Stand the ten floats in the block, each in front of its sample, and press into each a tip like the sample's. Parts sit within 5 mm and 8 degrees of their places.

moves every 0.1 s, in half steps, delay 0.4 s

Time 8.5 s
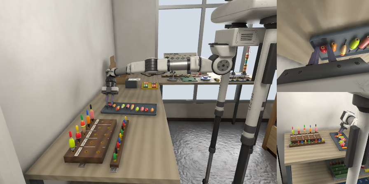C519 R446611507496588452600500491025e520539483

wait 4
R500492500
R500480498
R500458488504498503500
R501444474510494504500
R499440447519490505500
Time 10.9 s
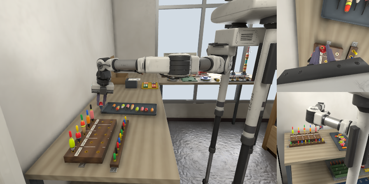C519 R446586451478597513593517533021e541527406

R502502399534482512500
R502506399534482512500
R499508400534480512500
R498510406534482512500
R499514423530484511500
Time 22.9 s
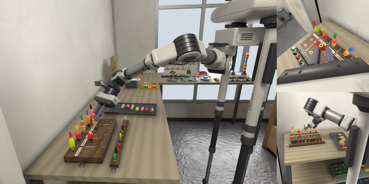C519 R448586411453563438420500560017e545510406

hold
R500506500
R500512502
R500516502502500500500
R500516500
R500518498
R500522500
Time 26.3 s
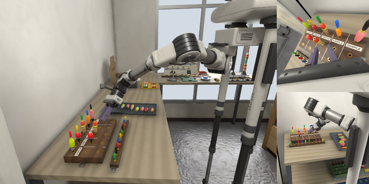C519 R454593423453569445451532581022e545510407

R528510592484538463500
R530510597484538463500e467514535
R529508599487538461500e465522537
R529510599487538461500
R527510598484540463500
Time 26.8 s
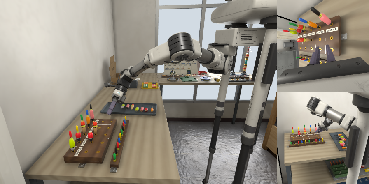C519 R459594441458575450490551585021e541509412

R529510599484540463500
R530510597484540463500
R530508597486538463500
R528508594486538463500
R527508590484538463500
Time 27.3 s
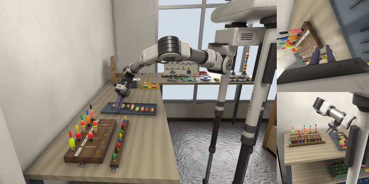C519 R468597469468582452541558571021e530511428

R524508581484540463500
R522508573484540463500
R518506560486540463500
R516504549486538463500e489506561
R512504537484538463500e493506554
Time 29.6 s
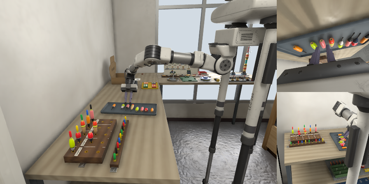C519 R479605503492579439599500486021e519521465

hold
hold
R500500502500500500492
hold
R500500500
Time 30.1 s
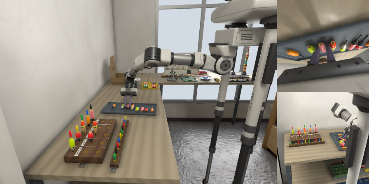C519 R479611499492579439599500487021e519523463

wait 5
R500492500
R500480500502500500500
R500462500506498501500
R501452496514494502500
R497456491524492504500
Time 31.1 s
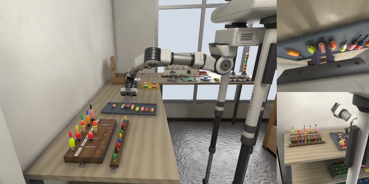C519 R479611499492579439599500487017e519523463

R492470486533488508500
R488484478537486509500
R485490469539486507500
R479490458539488507500
R472488448539488509500
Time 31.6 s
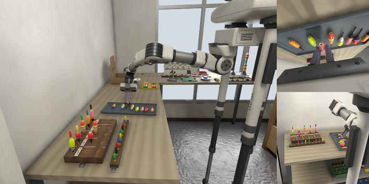C519 R479601498492585449599504491017e521516452

R468488438539488509500
R466486429539486509500
R461482420537486507500
R458480415537486509500
R456480413539488509500
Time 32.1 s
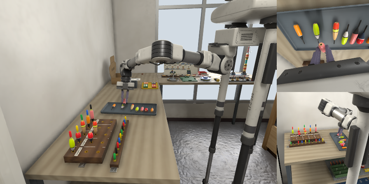C519 R473598488490597479599512505017e530515426

R457480411539488509500
R458480413539486509500
R461482420537486509500
R464482429537486509500
R467484435539488509500
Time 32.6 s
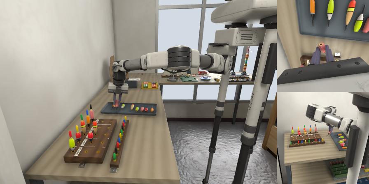C519 R464594470484598508597514520017e541520408

R473488447539488509500
R477490455539486509500
R481492468537486509500
R486498475537486509500
R492506486537488509500
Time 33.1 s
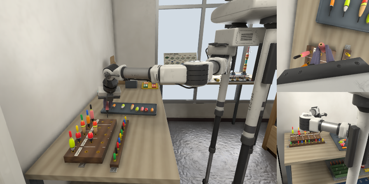C519 R454589450475589538593511535017e553533395

R495510491533490508500
R498508498521494506500
R498506500512496502500
R500504502
hold
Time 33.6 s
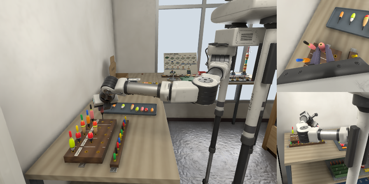C519 R450588442463570562587503548017e561549391

hold
hold
hold
R500506500
R500512500498500500500
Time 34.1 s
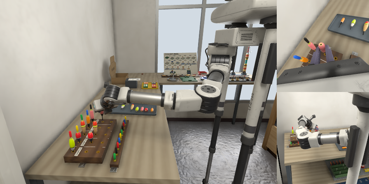C519 R450589442460561568586500551017e563555391

R500520500
R500522500
R500524500
R500524500
R500520500
R500514500
hold
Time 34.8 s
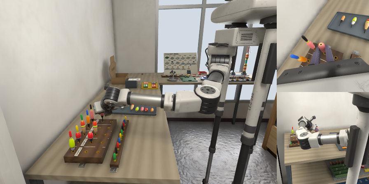C519 R450593442460562567586500551017e563557391

hold
hold
R500500500500500500512
hold
hold
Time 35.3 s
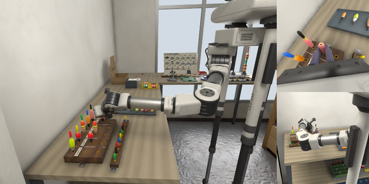C519 R450597442460562567586500551017e563559392

hold
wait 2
R500496500
R500490498
R503472496496502499500
R505452495488504498500
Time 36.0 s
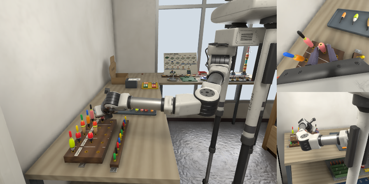C519 R450597442460562567586500551029e563559392

R508442499478508496500
R511448508471510493500
R513464520465512492500
R514478535461512491500
R516488549461514491500
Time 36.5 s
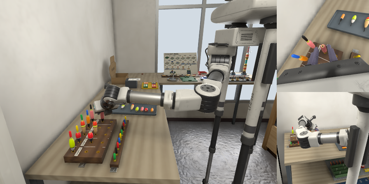C519 R450590441461566565587502550029e563555391

R518490560461514491500
R522490573461514491500
R524490583461514491500
R527496590463514491500
R528502592463514491500
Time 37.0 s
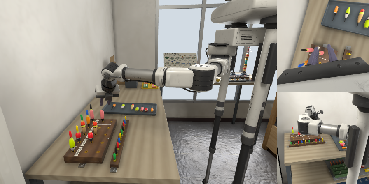C519 R454583451474587541593511536029e554532394

R528508594461514493500
R528514596461514493500
R528520596461512491500
R528526592463512491500
R526530586463514491500
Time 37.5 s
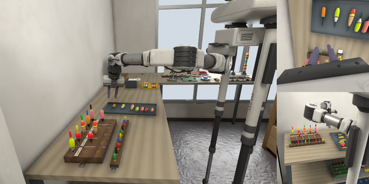C519 R461582473483598512597514521029e541516410

R525530577461514491500
R520528569461514493500
R517524556461512493500
R513526543463512491500
R509530532463514491500
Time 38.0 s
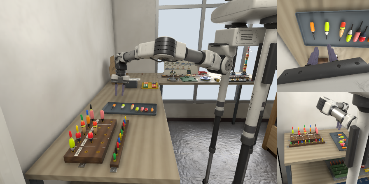C519 R468588494489598483599512506029e529511431

R507540519463514491500
R504550511467512494500
R501548504474508496500
R500532502486504498500
R500516500494502499500
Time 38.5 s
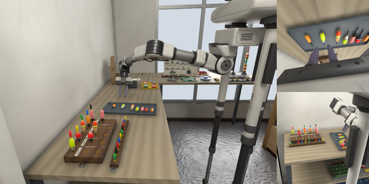C519 R471595506492587452600505491029e521514458

hold
hold
hold
hold
hold
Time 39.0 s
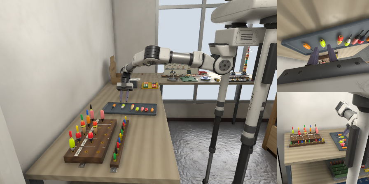C519 R472603507491579439599500486029e519522471

R499508494
R497520485500498500500
R496530477
R496534475
R498526479
R498514487
R499504496
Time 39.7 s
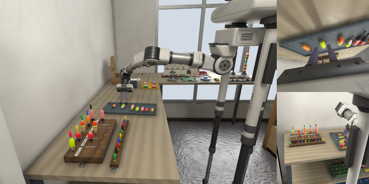C519 R471606505492579439599500487029e519523470

hold
R500500500500500500485
hold
hold
hold
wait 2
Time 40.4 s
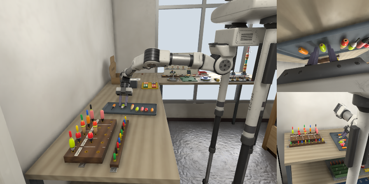C519 R471611501492579439599500487029e518525468

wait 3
R500494500
R500484500
R501462494504498503500
R502442486508496503500
R502430466515490507500
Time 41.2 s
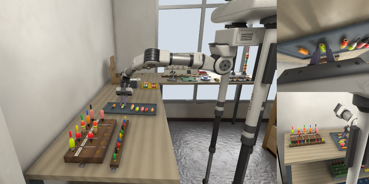C519 R471610501492579439599500487018e518525468

R503432448523486510500
R505450424528482513500
R506470410530480513500
R503486401532480516500
R501494401534480516500
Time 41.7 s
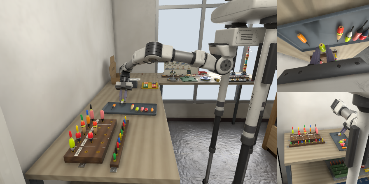C519 R471597495491584447600506493018e521514455

R499496400534480516500
R499498400532480516500
R495498400532480516500
R493498399534480516500
R489496399534480516500
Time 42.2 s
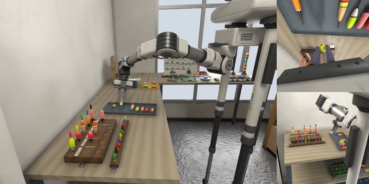C519 R472592473487594468598518511018e531507429

R485496398532480516500
R481496399532480516500
R477496401534480516500
R475498400534480516500
R473496400532480516500
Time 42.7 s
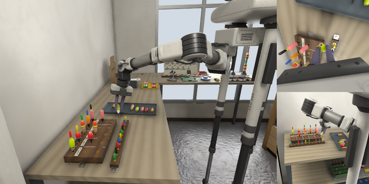C519 R469591445476597495590524537018e555510398

R469496401532480516500
R465496400531480518500
R463498400531480518500
R461496400531480518500
R458494401532480516500
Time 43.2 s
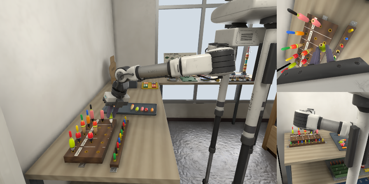C519 R463590420462591517578521559018e571523385

R456496405532480516500
R458498413531480518500
R464500425531480518500
R475506445526482515500
R484510465521486510500
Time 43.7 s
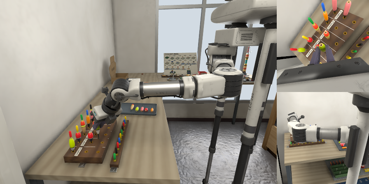C519 R452589394446577534564512576018e574540383

R491510484513490506500
R497506493
hold
R500500500
hold
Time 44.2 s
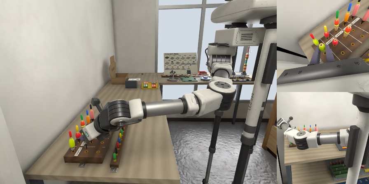C519 R447590382434563540553501585018e572550385

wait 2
R500506500
R500512502
R500518502
R500520500
R500524500
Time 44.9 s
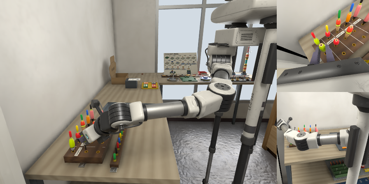C519 R446591382433562540551501586018e572552385

R500524500
R500520500
R500512498
R500506500
R500502500
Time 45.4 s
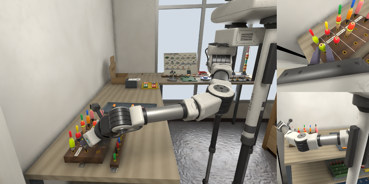C519 R446595382433562540552501586018e571554386

hold
hold
hold
R500500500500500500512
hold
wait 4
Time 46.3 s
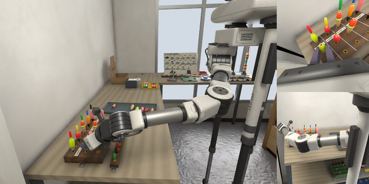C519 R446598382432562540552501586018e571556386

R500500498
R507496495
R514492492500498498500
R529484487503492492500
R537480488507486485500
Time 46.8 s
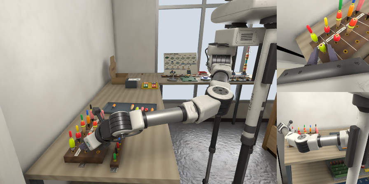C519 R446598382432562540552501586030e571555387

R537482498510478477500
R530488515513474474500
R527492533515474472500
R531492546515474472493
R538490560515474472500
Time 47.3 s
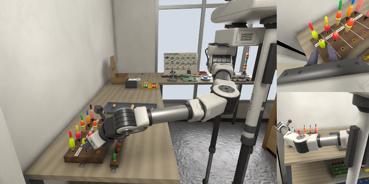C519 R451595379434564538547496588030e576552384

R545490569515472472500
R551490578515472470500
R555490583515472470500
R556492585515474470500
R554492587515474470500
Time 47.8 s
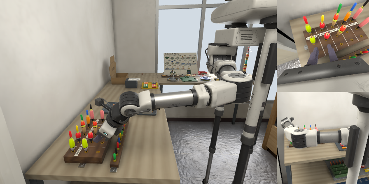C519 R461592390443576531519475595030e584537379

R554494587515474470500
R554496587515472472500
R556498587515472472500
R556502587515474470500
R556504587515474470500
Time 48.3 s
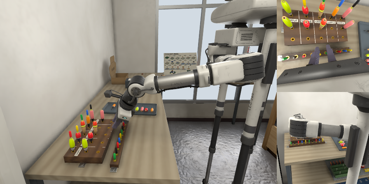C519 R475590411457585529488463592023e587519380

R554506587515474470500
R556510587515472470500e487492506
R556512587515472472500e485502503
R554514587515474472500
R554516587515474472500e477504506
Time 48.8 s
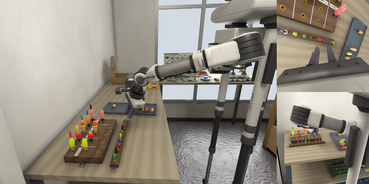C519 R487590431470590531460459582023e585509383

R556518587515474470500e478522500
R554520585515474470500e473518503
R551520580513472470500e470506509
R548520575513472472500e470504511
R541516566515472472500e474508508
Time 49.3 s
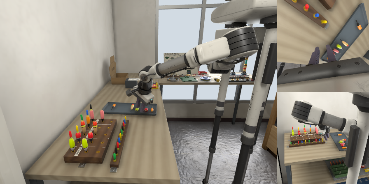C519 R502593453485592537432463564023e581507385

R535514555515474472500
R527514541515474472500
R519514532515474472500
R511516518515474472500
R506520511513476474500
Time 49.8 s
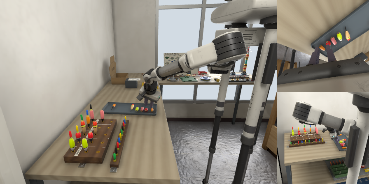C519 R515598473497589546412476540023e574509387

R503518505509482481500
R502512502506490491500
hold
hold
hold
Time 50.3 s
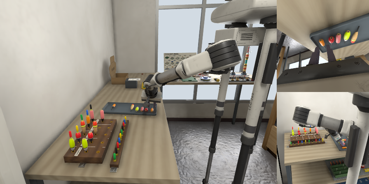C519 R519603480507581558401498515023e570517386

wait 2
R501508508
R503518519
R503530527500500498500
R503532527
R501526518
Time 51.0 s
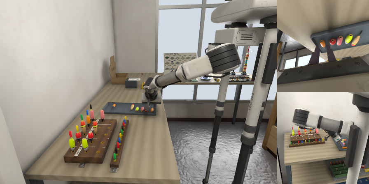C519 R519604481507580560401500513023e570518386

R500514510
hold
hold
hold
R500500500500500500488
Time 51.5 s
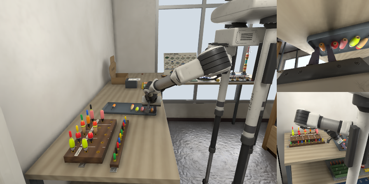C519 R520611486508580560401501513023e564521389

hold
hold
hold
hold
hold
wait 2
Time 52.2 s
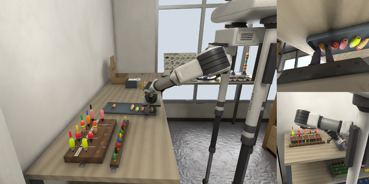C519 R520611486508580560401501513015e564521389

R500492500
R500482500498502502500
R500464498495506507500
R498450498490512512500e507452507
R493456493484518520500e501442516
R486472487480522523500e495446519
R477484480477524524500e496472511
R468490474477524526500e499490504
R458492464479522527500e503508496
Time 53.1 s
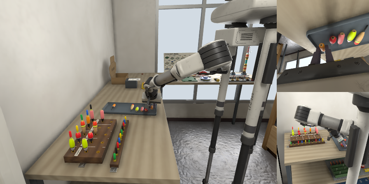C519 R520604486507582556401496517015e565514390

R449490456479522527500e502504498
R440486449477524526500e502494500
R433486442477524526500e502500500
R428484439477524526500e505514493
R424484434477522526500
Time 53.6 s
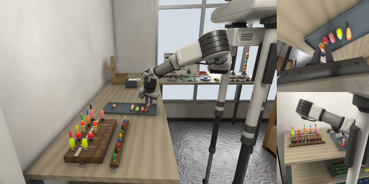C519 R512599479495592538411479540015e565508391

R422484434477522526500
R422482434477524526500
R422484436477524526500
R422484434477524526500
R422482434479524527500
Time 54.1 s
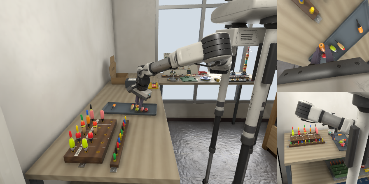C519 R494595464480595522428470562015e566508391

R422482434479524527500
R424484436477522526500
R428484439477522526500
R433484444477524526500
R438486447477524526500
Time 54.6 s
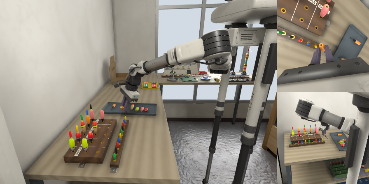C519 R474591447462592510451470582015e566508391

R447488454479524527500
R456490462479524527500
R468494472479524527500
R475496481477524526500
R484504489477522526500
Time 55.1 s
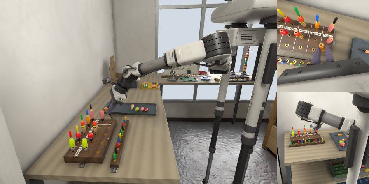C519 R456587432443582503475479595015e565510391

R491510492479522525500
R496510497487516518500
R498506500492510511500
hold
R500502500
